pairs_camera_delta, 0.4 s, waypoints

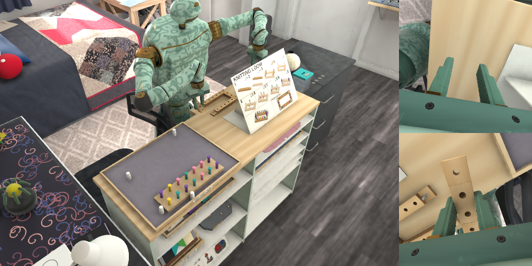R -4 -138 1587, 5 76 64, -91 31 -29, 27. L 331 -387 1836, 2 74 67, 69 48 -55, 36. Base. Camera 1050, -2 -74 -67

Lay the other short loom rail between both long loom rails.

R: position x=+37 y=-37 z=+43 rotation rx=-1.3 ry=-12.3 rz=-10.9 grip=-11 | L: position x=+0 y=+0 z=+0 rotation rx=+0.0 ry=+0.0 rz=+0.0 | base forward=+0 left=+0 turn_left=+0.0
